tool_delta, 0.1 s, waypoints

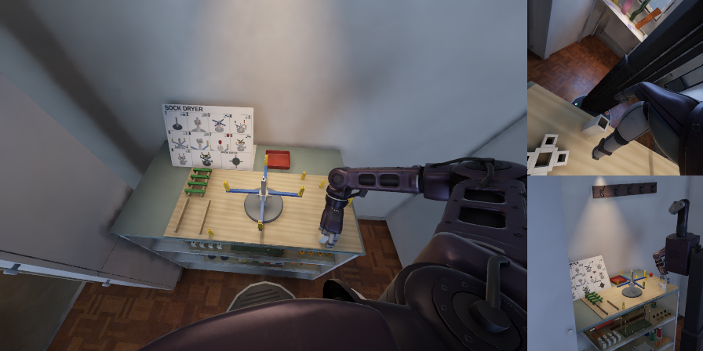R 223 596 207, 0 100 0, -21 0 -98, 81, tips 12 -10 103, 19 88 105, 6 89 105, -8 34 56, -18 32 50. Base. Camera 709, 0 80 60, 100 0 0

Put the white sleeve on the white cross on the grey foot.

R499500500500500500480t500515501i501488501m500488500r500500500l500500500 B500499500
